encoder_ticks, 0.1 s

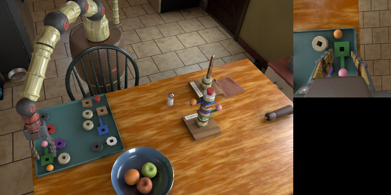R joints 53 56 18 49 12 45 -41, 577 -650 32, 25 -8 -96, -33 -94 -1, 66. Torso joints 166. Base. Camera 1381 -679 1130, -53 43 -73, 63 78 1
2649,2687,2251,2601,2188,2560,1578,66,166,0,0,2048

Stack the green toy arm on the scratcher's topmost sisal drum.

2649,2685,2254,2604,2191,2554,1575,26,166,0,0,2048
